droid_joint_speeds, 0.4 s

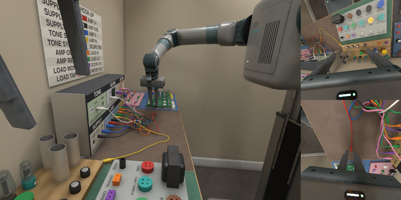R joints 91 44 -116 116 -101 85 -2, 503 -303 83, -7 -29 -95, 97 -25 0, 21. L joints 122 58 -125 91 -57 74 -162, 616 384 314, 3 -33 -94, 9 94 -33, 128. Torso joints 759. Base. Camera 463 610 367, 6 -96 -28, -100 -8 3

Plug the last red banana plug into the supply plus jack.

[-0.08, 0.02, -0.04, -0.04, -0.10, -0.07, -0.04, 0.84, 0.00, 0.00, 0.00, 0.00, 0.00, 0.00, 0.00, 0.00, 0.000, 0.000, 0.000, 0.000]
